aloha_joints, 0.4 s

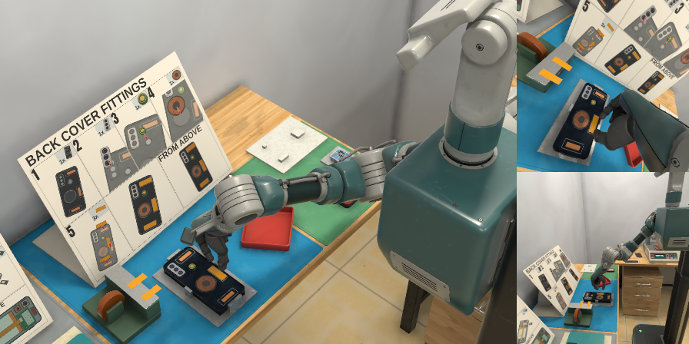R joints 40 1 -66 98 13 -106 74, 442 141 65, -19 1 -98, 97 -12 -19, 12, tips 15 28 124, 15 66 126, 6 43 74, -10 40 66, -21 39 59. Torso joints 735. Base. Camera -302 811 1294, 48 -52 -70, -74 -67 -1
[0.705, 0.024, -1.150, 1.713, 0.225, -1.852, 1.292, 0.12, 0.015, 0.028, 0.124, 0.015, 0.066, 0.126, 0.006, 0.043, 0.074, -0.010, 0.040, 0.066, -0.021, 0.039, 0.059, 0.735, 0.000, 0.000, 0.000]

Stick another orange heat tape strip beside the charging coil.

[0.724, 0.065, -1.206, 1.751, 0.208, -1.743, 1.254, 0.12, 0.015, 0.029, 0.125, 0.015, 0.066, 0.126, 0.006, 0.043, 0.074, -0.010, 0.040, 0.066, -0.021, 0.039, 0.060, 0.735, 0.000, 0.000, 0.001]
